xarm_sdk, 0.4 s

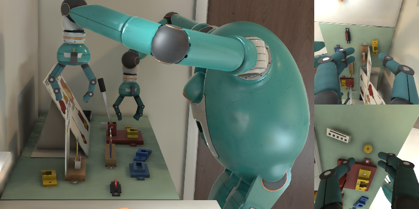R 346 -361 64, 0 0 -100, -96 -28 0, 54, tips 0 -36 146, 12 34 146, -12 35 147. L 544 252 278, 1 -1 -100, 100 1 1, 56, tips 0 37 145, 12 -36 146, -12 -36 146. Base. Camera 482 1584 566, -13 -97 -22, -99 12 5
right.set_servo_cartesian([345.8, -361.4, 64.4, -179.9, 0.0, -74.0])
right.set_gripper_position(362)
right.move_thumb(0.0, -36.2, 145.6)
right.move_index(11.5, 34.4, 146.3)
right.move_middle(-11.5, 34.9, 146.9)
left.set_servo_cartesian([544.1, 252.0, 278.2, 179.4, 0.4, 90.4])
left.set_gripper_position(376)
left.move_thumb(0.0, 36.9, 145.5)
left.move_index(11.5, -35.9, 146.3)
left.move_middle(-11.5, -35.9, 146.3)
base.move(0.0, 0.0, 0.0)

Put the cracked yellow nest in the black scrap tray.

right.set_servo_cartesian([339.9, -277.3, 70.5, -180.5, -0.2, -86.0])
right.set_gripper_position(361)
right.move_thumb(0.0, -36.4, 145.6)
right.move_index(11.5, 34.6, 146.2)
right.move_middle(-11.5, 35.3, 146.6)
left.set_servo_cartesian([544.4, 252.1, 277.8, 179.5, 0.4, 90.4])
left.set_gripper_position(382)
left.move_thumb(0.0, 37.4, 145.7)
left.move_index(11.5, -35.9, 146.2)
left.move_middle(-11.5, -35.9, 146.2)
